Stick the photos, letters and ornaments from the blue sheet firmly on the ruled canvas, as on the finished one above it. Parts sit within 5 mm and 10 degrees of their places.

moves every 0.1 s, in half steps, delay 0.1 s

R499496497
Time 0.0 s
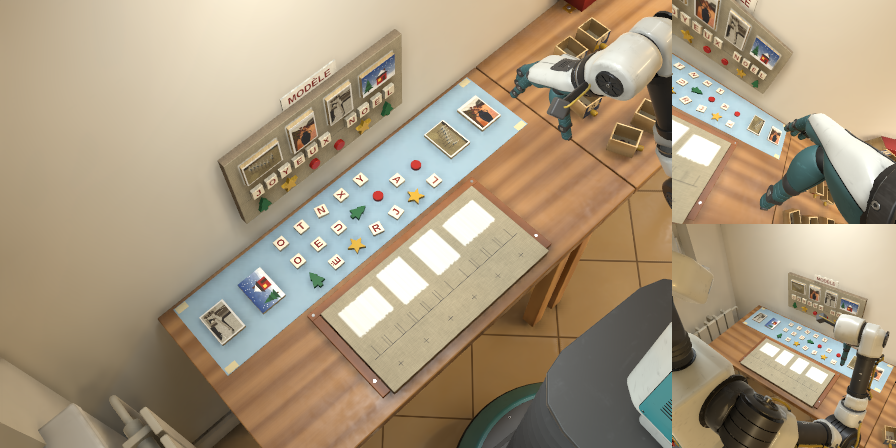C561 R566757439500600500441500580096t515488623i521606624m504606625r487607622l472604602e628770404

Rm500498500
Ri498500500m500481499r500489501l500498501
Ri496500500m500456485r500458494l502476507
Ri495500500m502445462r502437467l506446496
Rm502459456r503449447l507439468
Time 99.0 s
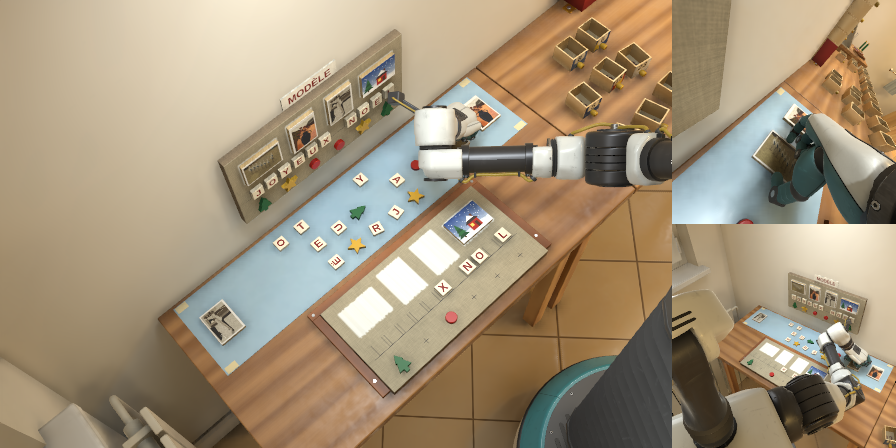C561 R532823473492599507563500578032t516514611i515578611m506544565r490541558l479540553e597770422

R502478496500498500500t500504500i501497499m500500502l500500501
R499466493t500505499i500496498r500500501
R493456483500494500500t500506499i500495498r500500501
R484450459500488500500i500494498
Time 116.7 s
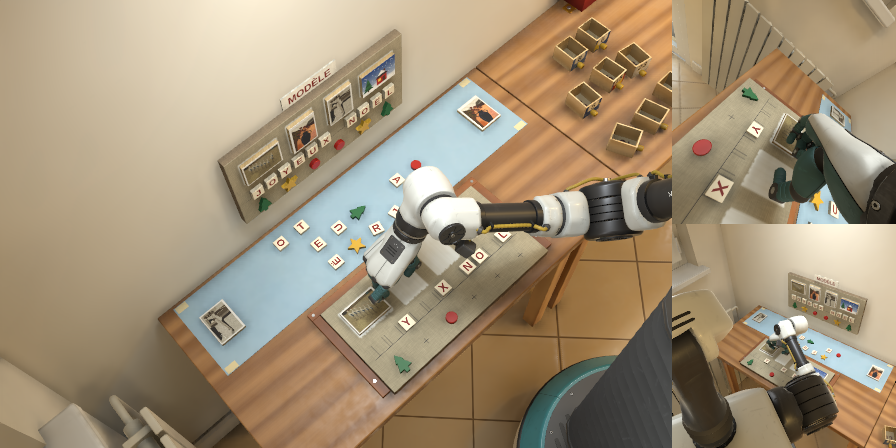C561 R501811388505600504426507433025t516519606i516575608m506543574r490540566l478539560e594779402

R439516599498502504500
R448522583
R457526570500502504500
R471530545
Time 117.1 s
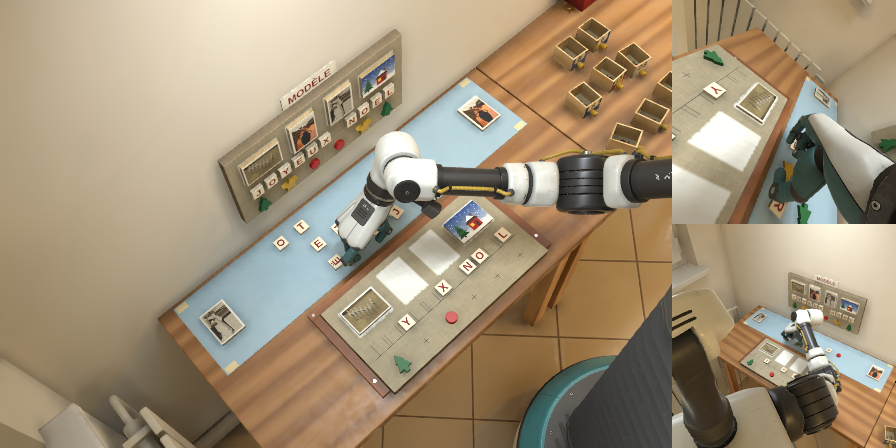C561 R489815407504600502425504434025t516519606i516575608m506543574r490540566l478539560e583769409

R485528528
R494516511
hold
hold
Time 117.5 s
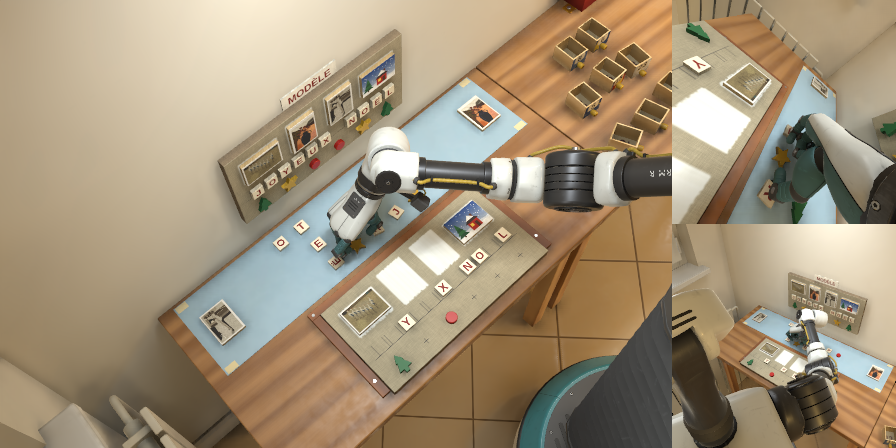C561 R485820412503600502425503434025t516519606i516575608m506543574r490540566l478539560e577764408

hold
hold
R502506496500498500500t501504500i501495500
R502516496
R500516496500498500500i500495500
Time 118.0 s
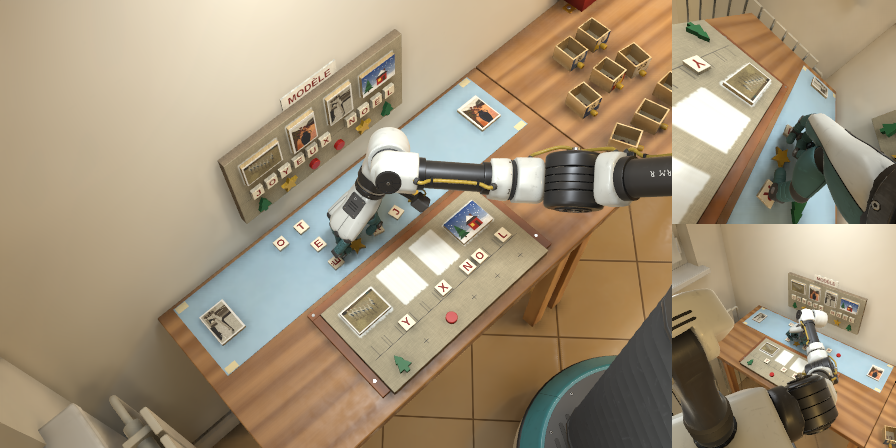C561 R485821412503600502425503434024t516520606i517574608m506543574r490540566l478539560e577764408

R502510496i500495500
R502502496t500501500i501495500
Rt500503500i501495500
Rt500504500i500495500
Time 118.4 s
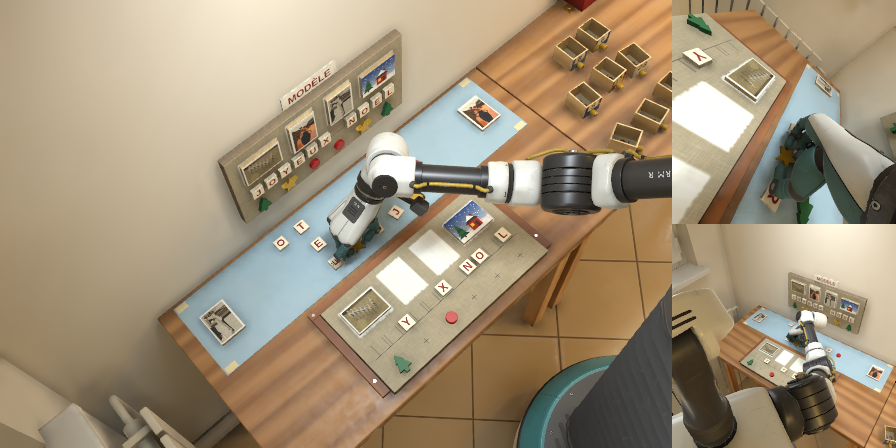C561 R485824412503600502425504433017t517523606i517567608m506543574r490540566l478539560e576764407

R503496499t500504500i500495500
Rt501504500i499500500
R503498499t500504500i500501500
Rt500504500
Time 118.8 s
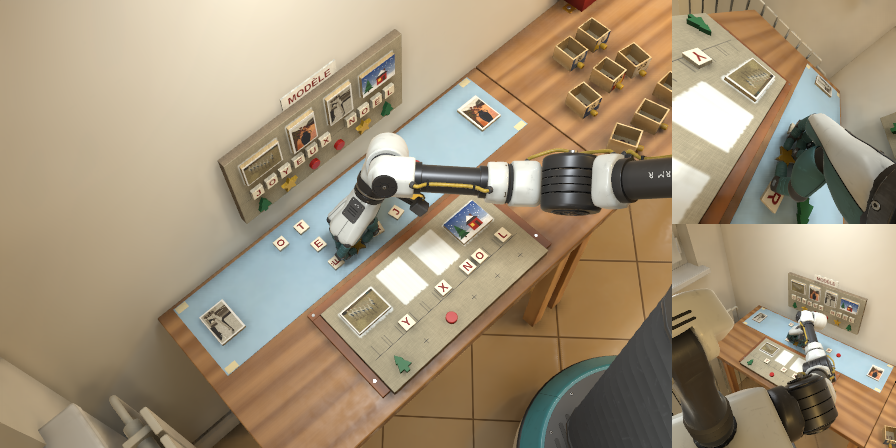C561 R485824412503600502425503433010t517528606i518563608m506543574r490540566l478539560e576763406

Rt500504500
Rt500504500
R504494497
R504490497t500502500
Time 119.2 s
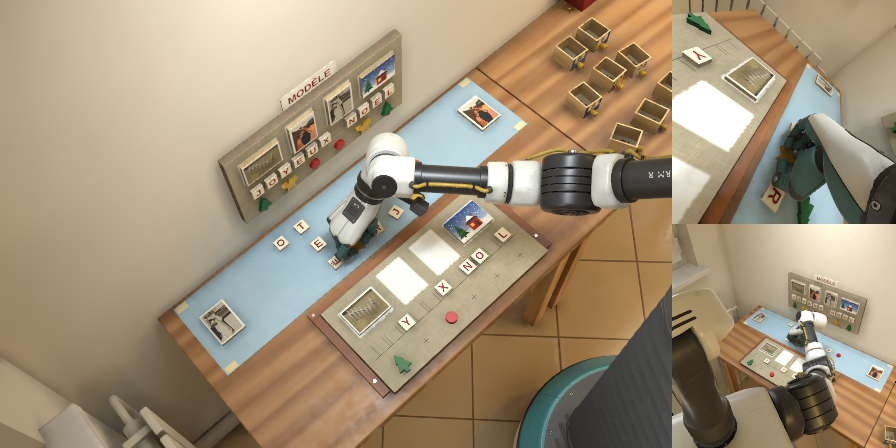C561 R485824412503600502425504433006t517533606i518564608m506543574r490540566l478539560e576763406

R504484497t500499499i500498499
R507470492t501501498i501496498m500500498r500500499l501501498
R512458482i501496498m500500497r500500497l501500497
R527450460t501503499i501496499m500500497l501500497
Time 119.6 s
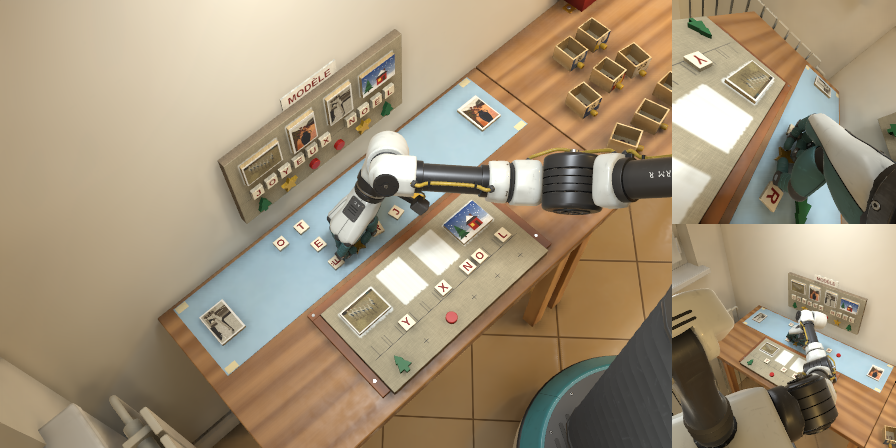C561 R485822411503600502425504433004t517533606i518562607m506543573r490540566l479539559e577764407

R542448436499500502500t500503501i500497501m500500502r500500502l500500502
R557456413i500497502
R565466399497500501500i500497501
R569478392497500501500t499502501i500496501
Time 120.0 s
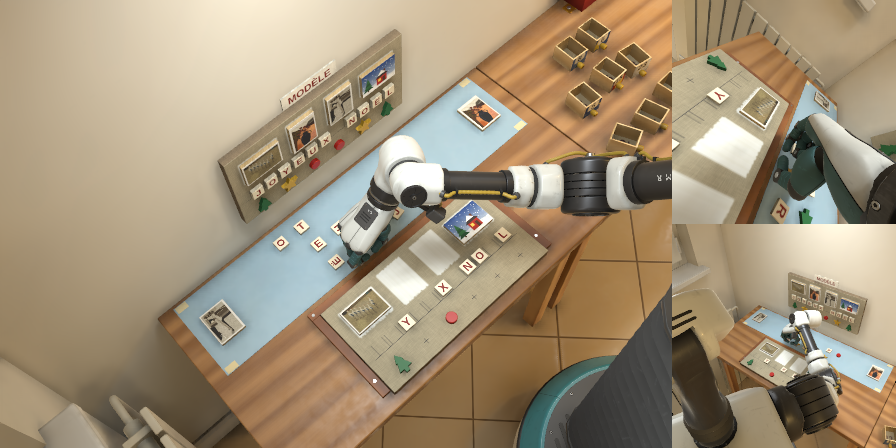C561 R492813400502600502425503434000t518536606i519558607m507543573r490540566l479539559e587772409

R569488390i500495500
R569498392497500501500t500502500i501495500
R565504394t500504500
R558510406t500504500
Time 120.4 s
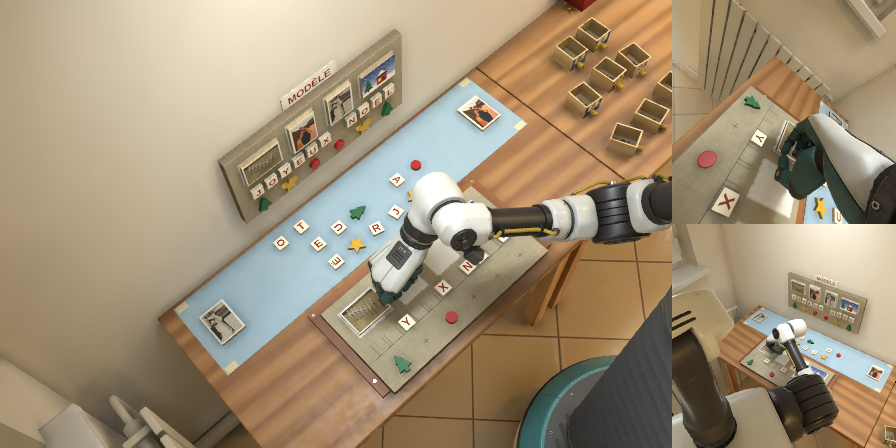C561 R506810379501600501425501434000t517538607i519553608m507543574r490540566l479539560e598782399

R549516422499500502500t500504500
R535522444t500502498i500496498m500500499r500500499l500500499
R524524465m500500497r500500497l500500497
R510514482
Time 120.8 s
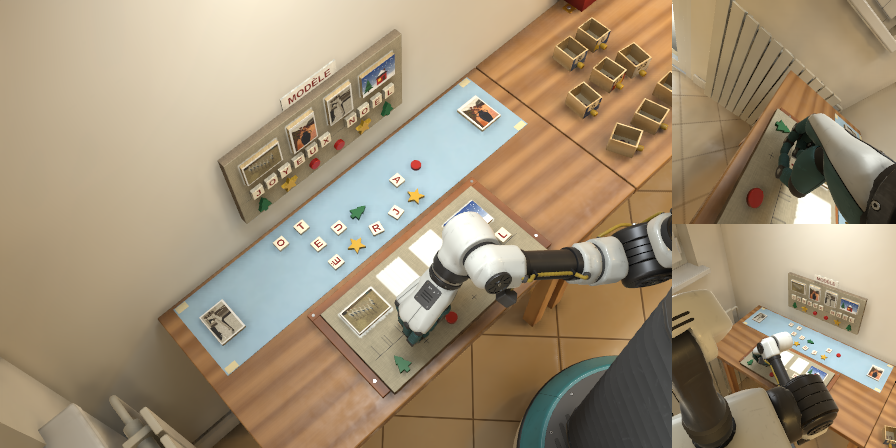C561 R516814363500600500425500434000t517541607i519552609m507543574r490540566l479539560e608788384

Rm500500497r500500497l500500497
R501498498m500500497r500500497l500501498
hold
Rr500501498
